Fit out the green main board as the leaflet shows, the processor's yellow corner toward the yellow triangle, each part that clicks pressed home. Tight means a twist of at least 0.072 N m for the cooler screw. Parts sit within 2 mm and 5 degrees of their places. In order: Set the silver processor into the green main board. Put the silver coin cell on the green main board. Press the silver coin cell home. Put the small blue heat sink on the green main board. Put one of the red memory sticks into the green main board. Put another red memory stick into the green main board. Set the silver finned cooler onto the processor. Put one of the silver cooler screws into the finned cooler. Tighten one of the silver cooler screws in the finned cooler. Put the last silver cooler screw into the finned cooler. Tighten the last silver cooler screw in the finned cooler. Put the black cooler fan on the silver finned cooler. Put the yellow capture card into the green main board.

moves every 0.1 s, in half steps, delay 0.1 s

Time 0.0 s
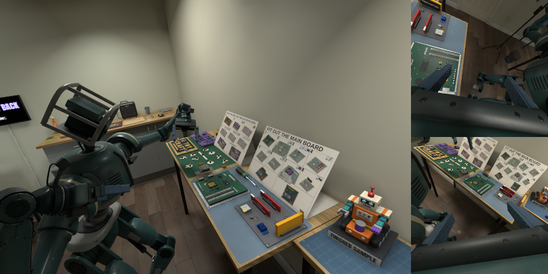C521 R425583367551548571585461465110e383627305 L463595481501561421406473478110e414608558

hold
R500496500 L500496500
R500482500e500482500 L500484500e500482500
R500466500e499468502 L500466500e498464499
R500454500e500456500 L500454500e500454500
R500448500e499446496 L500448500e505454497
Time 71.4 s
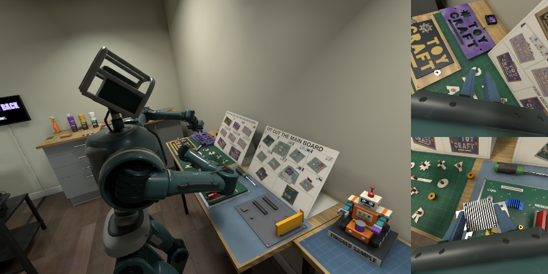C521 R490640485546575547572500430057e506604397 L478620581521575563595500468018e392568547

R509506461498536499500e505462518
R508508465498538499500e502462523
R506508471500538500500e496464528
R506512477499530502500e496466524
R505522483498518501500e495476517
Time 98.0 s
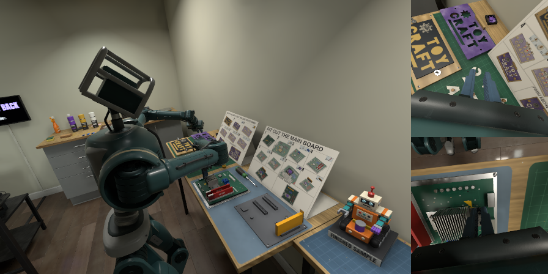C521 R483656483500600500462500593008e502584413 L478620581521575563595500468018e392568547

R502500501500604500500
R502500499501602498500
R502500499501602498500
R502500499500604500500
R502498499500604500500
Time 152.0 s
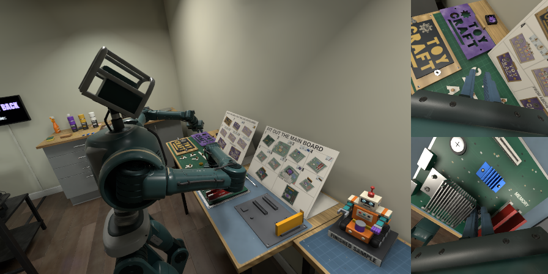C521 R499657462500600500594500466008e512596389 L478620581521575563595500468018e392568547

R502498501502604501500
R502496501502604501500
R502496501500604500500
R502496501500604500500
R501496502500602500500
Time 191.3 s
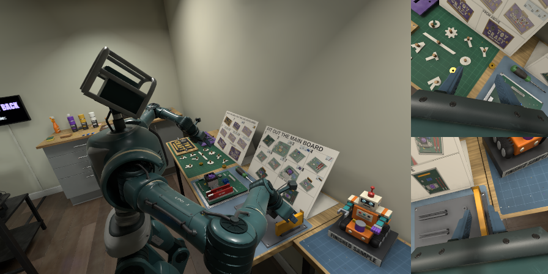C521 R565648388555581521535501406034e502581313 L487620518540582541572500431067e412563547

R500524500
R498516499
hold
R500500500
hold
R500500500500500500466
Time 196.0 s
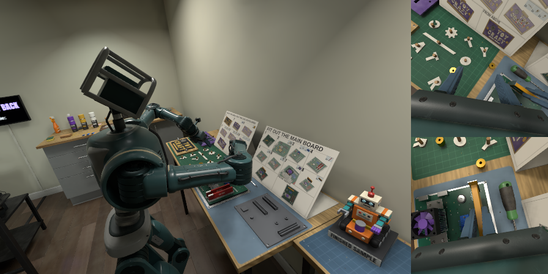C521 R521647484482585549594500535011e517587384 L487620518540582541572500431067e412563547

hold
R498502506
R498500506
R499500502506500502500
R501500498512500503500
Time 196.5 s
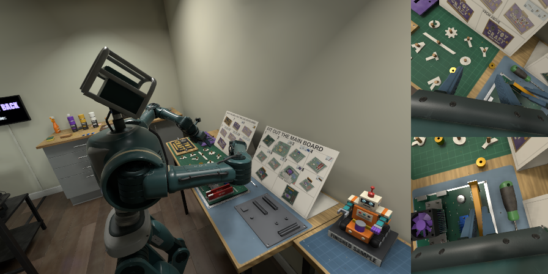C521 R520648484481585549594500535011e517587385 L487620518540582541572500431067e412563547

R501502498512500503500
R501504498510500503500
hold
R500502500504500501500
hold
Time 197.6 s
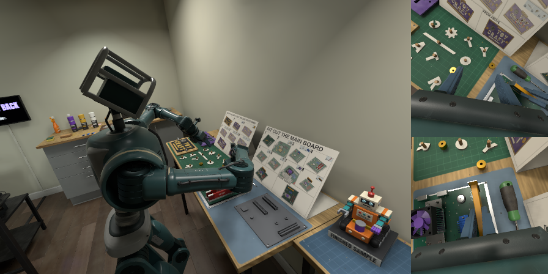C521 R521649484480580556594499535011e517591381 L487620518540582541572500431067e412563547

hold
R500514500
R500504500
R500500500
R500498500
hold
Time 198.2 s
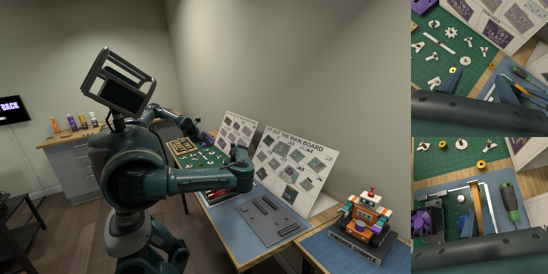C521 R521649484480580556594499535011e518591381 L487620518540582541572500431067e412563547

hold
hold
R500498500499500502540
R500498500499500502540
R500502500498500499540
R500502500500500500540
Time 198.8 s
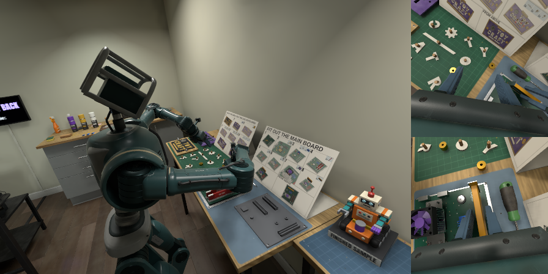C521 R521649484479580556594500535030e518591381 L487620518540582541572500431067e412563547

R500500500500500500500
hold
hold
hold
R501484498
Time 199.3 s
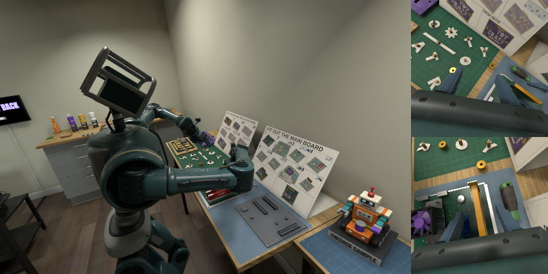C521 R521649484479580556594500535065e517591381 L487620518540582541572500431067e412563547

R501456496
R512434478498500499500
R526428451496500499500
R536432429496500499500
R541438420496500499500
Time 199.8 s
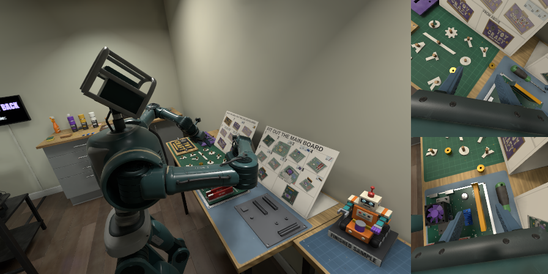C521 R524635476480581555594500535065e520584375 L487620518540582541572500431067e412563547

R539446419496500499500
R537456425e502468438
R532470438496498499500e499476452
R523488453
R514498471496500499500
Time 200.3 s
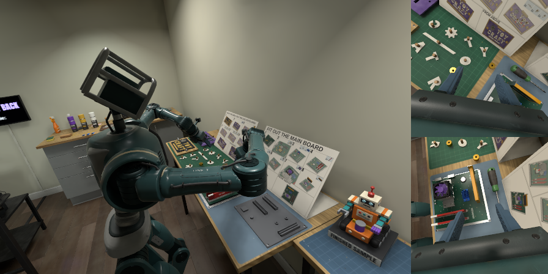C521 R534623456481583552594500535065e521576356 L487620518540582541572500431067e412563547

R508502488
hold
hold
hold
hold
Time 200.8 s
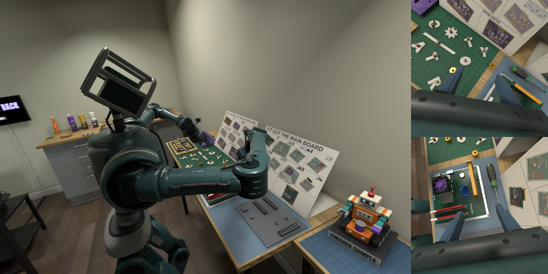C521 R535623454481584551594500535065e521576355 L487620518540582541572500431067e412563547

hold
hold
hold
hold
hold
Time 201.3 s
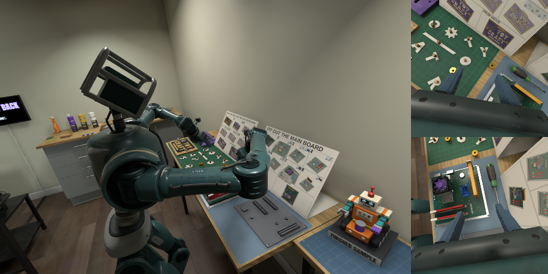C521 R535623454481584551594500535065e521576355 L487620518540582541572500431067e412563547

done
